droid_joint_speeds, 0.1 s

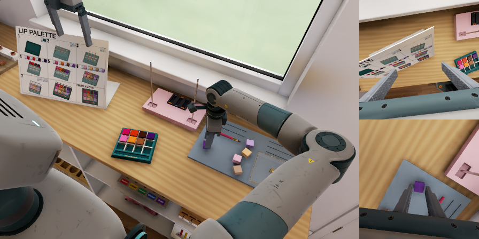R joints 92 30 -102 99 -90 79 -44, 610 -132 45, 0 0 -100, 92 39 0, 35. L joints 117 57 -97 85 -77 106 -151, 605 458 317, 0 0 -100, 0 -100 0, 128. Torso joints 650. Base. Camera 42 -243 813, 60 26 -76, 45 -89 6

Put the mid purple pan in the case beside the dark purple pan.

[-0.05, -0.01, -0.01, -0.03, -0.04, -0.03, -0.01, 0.72, 0.00, 0.00, 0.00, 0.00, 0.00, 0.00, 0.00, 0.00, 0.000, 0.000, 0.000, 0.00]
